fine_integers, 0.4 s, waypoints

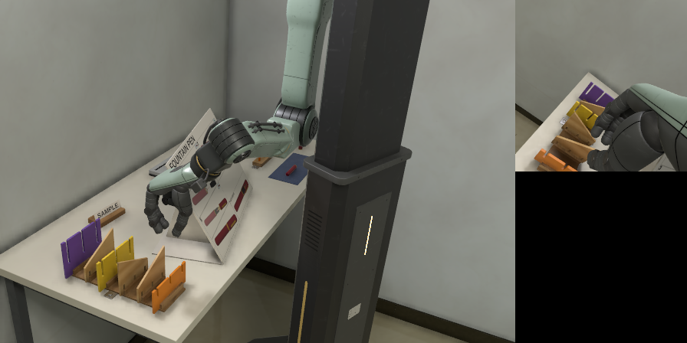R 56 397 199, 4 1 -100, 91 40 4, 18, tips 20 37 149, 31 75 150, 8 75 150, -14 49 80. Base. Camera -761 905 817, 66 -61 -45, -65 -75 6
5598,39695,19933,17019,26147,495,1818,1952,3745,14853,3070,7478,15004,791,7468,14959,-1357,4865,7953,0,0,0

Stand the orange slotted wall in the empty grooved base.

5498,39731,6554,16941,26197,428,1831,1951,3725,14856,3076,7497,15009,789,7486,14967,-1357,4853,8031,64,0,-3
